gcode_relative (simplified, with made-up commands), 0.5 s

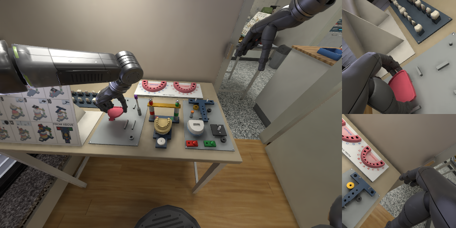R 507 -358 1107, 0 0 -100, 100 0 0, 96, tips 15 -12 123, 21 106 124, 4 106 125, -13 107 122, -28 104 102. L 562 132 897, 0 0 -100, -24 -97 0, 61, tips 15 -9 124, 24 -85 126, 7 -85 125, -10 -42 57, -22 -42 51. Base. Camera 172 -19 1248, 67 -16 -72, -20 -98 4

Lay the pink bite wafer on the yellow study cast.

T1 G91 G1 X0.1 Y-0.3 Z-0.1
T2 G91 G1 X-57.9 Y-87.8 Z17.4 A0.0 B0.0 C0.0 S46.0
T2 M100 (ring) -0.9 -1.4 -1.0
